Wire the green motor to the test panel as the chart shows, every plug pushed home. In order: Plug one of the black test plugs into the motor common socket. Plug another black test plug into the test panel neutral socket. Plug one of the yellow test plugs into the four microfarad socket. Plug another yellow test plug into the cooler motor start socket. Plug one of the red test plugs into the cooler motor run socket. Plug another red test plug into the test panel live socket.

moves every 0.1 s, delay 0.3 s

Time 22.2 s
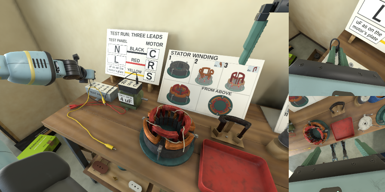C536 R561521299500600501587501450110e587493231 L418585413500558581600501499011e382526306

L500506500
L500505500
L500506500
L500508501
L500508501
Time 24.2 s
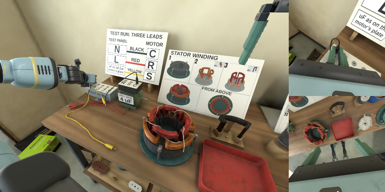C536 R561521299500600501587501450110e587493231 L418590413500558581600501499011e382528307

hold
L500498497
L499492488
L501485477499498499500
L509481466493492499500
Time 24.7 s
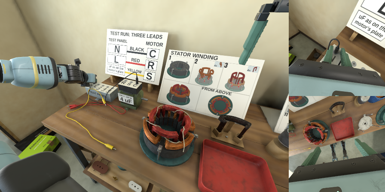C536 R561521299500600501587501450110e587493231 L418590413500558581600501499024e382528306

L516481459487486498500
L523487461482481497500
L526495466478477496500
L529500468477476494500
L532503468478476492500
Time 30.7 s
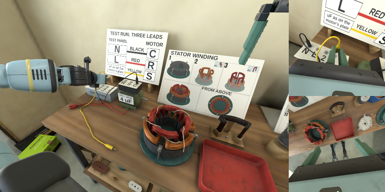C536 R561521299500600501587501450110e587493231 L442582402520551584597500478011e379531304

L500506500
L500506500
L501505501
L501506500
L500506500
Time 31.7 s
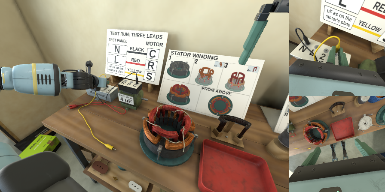C536 R561521299500600501587501450110e587493231 L443588402519551584597500478011e380532306

L500509500
L500511500
L500513501
L500515501
L500511501
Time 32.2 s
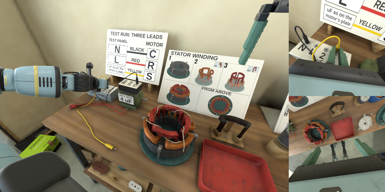C536 R561521299500600501587501450110e587493232 L443588402519549585597500478011e380533307

L500514501
L500515501
L500513501
L500502502500500500500
L500502502498500500500
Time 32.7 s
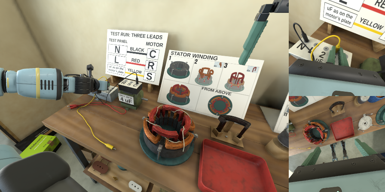C536 R561521299500600501587501450110e588493232 L443590403519548585598500478011e381534307

L500502502
hold
hold
hold
hold
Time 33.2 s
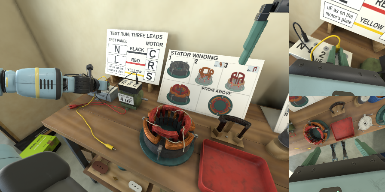C536 R561521299500600501587501450110e587493231 L443590402519549585598500478011e380534307

L500504501499501500500
L500506501
L500509501
L500511501
L500513501497500501500
L500515501495500501500
L500516502494500501500
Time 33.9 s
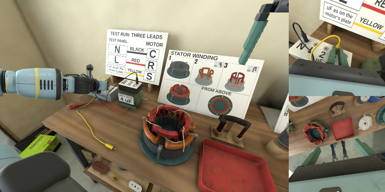C536 R561521299500600501587501450110e587493232 L443591402520548585597500477011e380534307

hold
L500514501
L500512501
L500510501
L500508501
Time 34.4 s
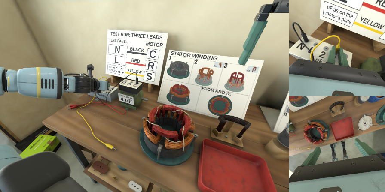C536 R561521299500600501587501450110e588493232 L443591403519550584597500477011e381533308

hold
hold
hold
L500511501
L500513501
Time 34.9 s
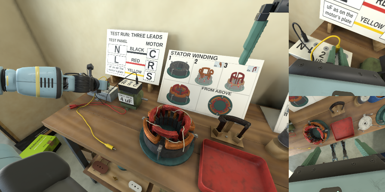C536 R561521299500600501587501450110e587493231 L443590402520551584597500477011e381533307

L500515501497500502500
L500518501497500503500
L500519501498500502500
L500520500500500499500
L499519501499501497500
L499515501496501496500
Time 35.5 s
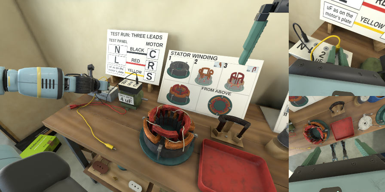C536 R561521299500600501587501450110e587493232 L443591403518549585597502478011e381533308

L500515502493500498500
L500515502491500502500
L501515502492500504500
L500515501497500502500
L500515501499501500500
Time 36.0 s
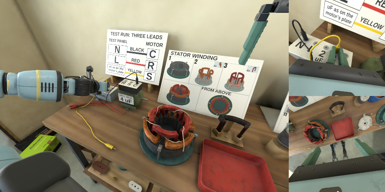C536 R561521299500600501587501450110e588493232 L443592403520550584597499478011e381534308

L500515501498501499500
L500514501
L500512501
L500509501
L500507501
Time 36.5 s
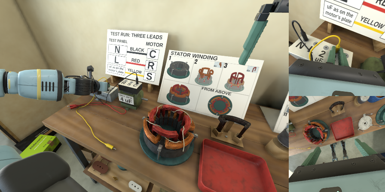C536 R561521299500600501587501450110e588493232 L443592403520548585597500477011e381535308

L500504501
hold
hold
L500501501
L500499501
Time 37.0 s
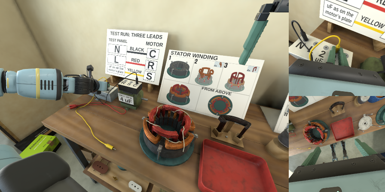C536 R561521299500600501587501450110e587493231 L443592402520550584597500477011e381534307

hold
hold
L500499501500500501513
hold
hold
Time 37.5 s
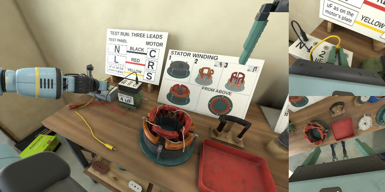C536 R561521299500600501587501450110e587493231 L443592402520551584597499477011e381533306

hold
L500499498
L497493489
L495488477499498500500
L495488462495490501503
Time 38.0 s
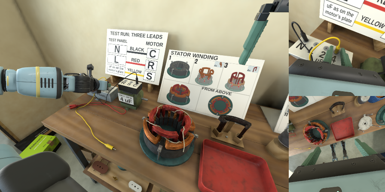C536 R561521299500600501587501450110e587493231 L443591402520551584597500477024e381533306

L497492451490482502500
L500499448485475501500
L502505451483471499500
L504508454482470498500
L505509454480471496500
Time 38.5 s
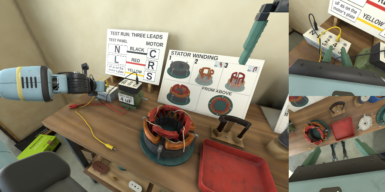C536 R561521299500600501587501450110e588493231 L441586381500562578600500501027e376533302

L507510453478473493500
L509509453477475490500
L510509453476478486500
L511508455476480483500
L513507456476483481500
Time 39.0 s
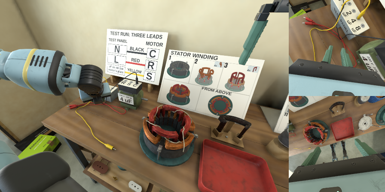C536 R561521299500600501587501450110e587493231 L444591356476587543587500549027e387521308

L514506458475485479500
L515505460476487477500
L515504461477489475500
L515503461478489474500
L514502463480490474500
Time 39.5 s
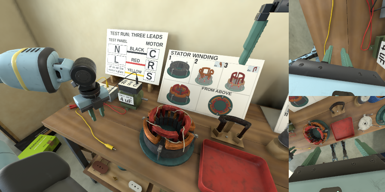C536 R561521299500600501587501450110e587493231 L451594333504600496568500573027e379529304

L511501471484492478500
L508500480489494484500
L505500489493496492500
hold
hold
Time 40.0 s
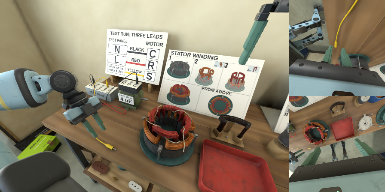C536 R561521299500600501587501450110e588493231 L457595316546584470555500583027e367550291

hold
L505506497501498499497
L512512494501495499500
L517519492500493500500
L517522492500492500500
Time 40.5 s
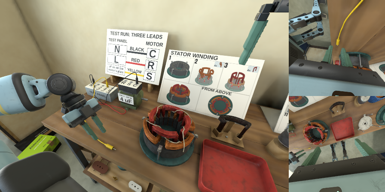C536 R561521299500600501587501450110e587493231 L458596315548582470553500585024e366551291

L511522494
L504518498500498499500
L501513500
L500508501
hold
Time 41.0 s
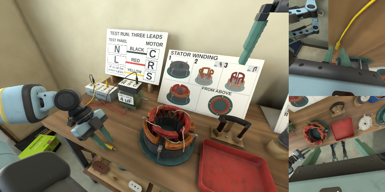C536 R561521299500600501587501450110e587493231 L465606311551582474545500590024e368549293

L500503500
L500503500500500501476
hold
hold
hold
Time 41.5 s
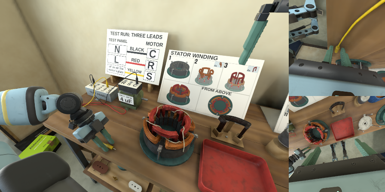C536 R561521299500600501587501450110e588493231 L465608311551582474544500590018e368549294

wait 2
L500490501501500500500
L499477503502501501500
L494466511506508508500
L487463521510516516500
L484468529513520520500e525454526
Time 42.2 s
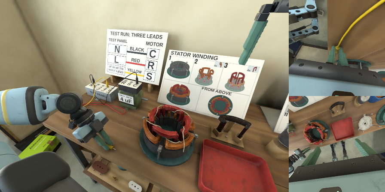C536 R561521299500600501587501450110e587493231 L465605312551582475544499590010e367549292

L483474533516522521500e526458522
L484478534518522520500
L487477536520522518500
L493477539521522517500
L500476541522522515500
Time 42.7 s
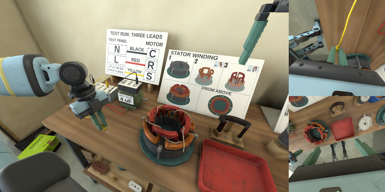C536 R561521299500600501587501450110e587493231 L457588325517597485571499571010e379528303

L507475543524522513500
L513474545525522510500
L521474546526522508500e519485506
L528474548526522506500
L533474548526522503500
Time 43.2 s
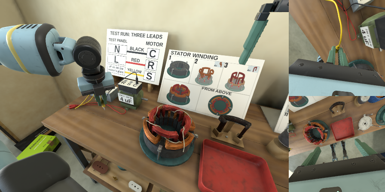C536 R561521299500600501587501450110e587493231 L457575347491596525593500535010e391513307

L537473549527522501500
L538478548527522499500
L537487545525521497500
L524505529516514497500
L509520511507506498500
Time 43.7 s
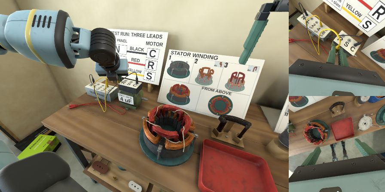C536 R561521299500600501587501450110e587492231 L473561373503573569600500495010e400508311

L501517501
hold
L500501500
L500501500499500500500
L500501500
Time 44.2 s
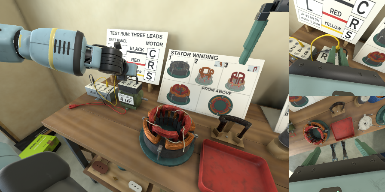C536 R561521299500600501587501450110e587492231 L482564383518557580598500478011e402512314

hold
hold
L500502500
L500505501
L500506501
L500505500
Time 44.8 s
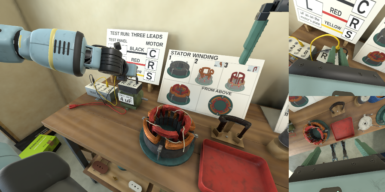C536 R561521299500600501587501450110e587493231 L482565383518558580598500478011e402512314

L500505500
L500505500
L500505500
L500506500
L500507500
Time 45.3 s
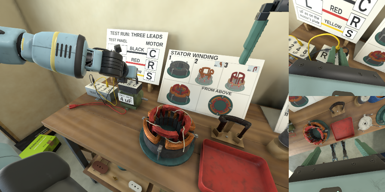C536 R561521299500600501587501450110e587493231 L482567383518558580598500478011e402513315

L500507501
L500508501
L500509501
L500509501
L500511501
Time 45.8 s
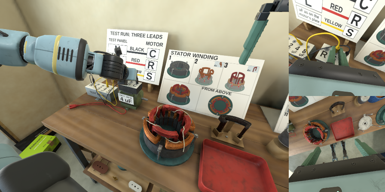C536 R561521299500600501587501450110e587493231 L482570383518558580598500478011e403514315

L500513501
L500514501
L500509501
L500505501
L500503501
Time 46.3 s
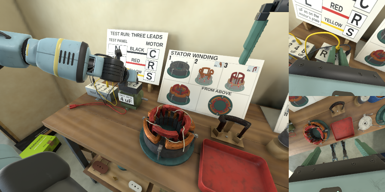C536 R561521299500600501587501450110e587493231 L482571383518556581598500478011e403515316

L500500501
L500499501
hold
hold
L500498501501500500513
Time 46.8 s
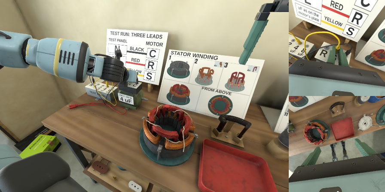C536 R561521299500600501587501450110e587493231 L482571383518558580598500478011e403515315

hold
L500500500500500500500
hold
L499498497
L497491487
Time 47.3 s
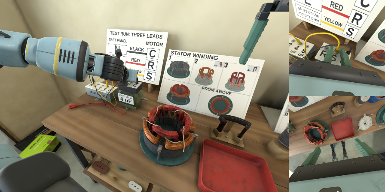C536 R561521299500600501587501450110e587492231 L482571383518558580598500478024e403515315

L492487477497502501500e481500490
L481493467489507504500
L471503461480513506500
L467514465475517509500
L466521471473519512500
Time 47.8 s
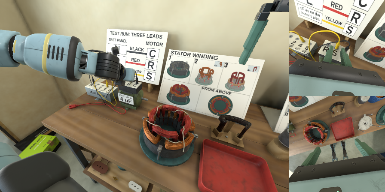C536 R561521299500600501587501450110e587493231 L477567374520564575596501474024e395515311

L464524478473519514500
L461523483474519515500
L457522489475519517500
L452522496476519519500e508501508
L448521505478518521500
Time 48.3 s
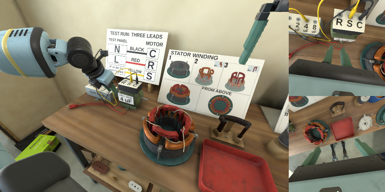C536 R561521299500600501587501450110e587493231 L459577359520593530582501443024e381522303

L444520513480518522500
L442518520482518523500
L441517525484518524500
L441516527486517525500
L445515527488516524500
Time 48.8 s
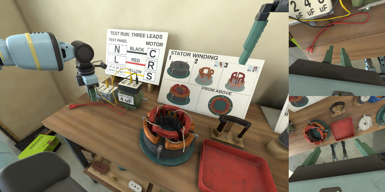C536 R561521299500600501587501450110e587493231 L430588363486599490558500418024e390520310

L455511523492513519500
L469507516495509514500
L484503508498505508500
hold
hold
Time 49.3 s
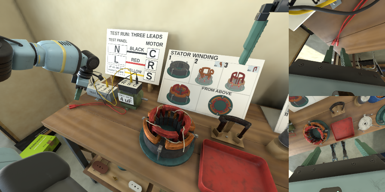C536 R561521299500600501587500450110e587493231 L405595375449584480535499406024e404522319

hold
hold
L494503500500502500506
L487506498500505500500
L480509497500507500500
L477511496500508500500
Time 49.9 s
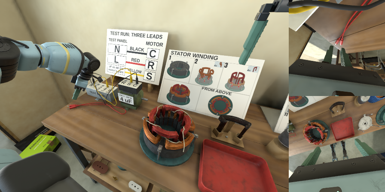C536 R561521299500600501587501450110e587493231 L404595376446582481533500406024e404523319

L477514496500508501500
L480516496500507501500
L487516498500505500500
L495514499
L499511500
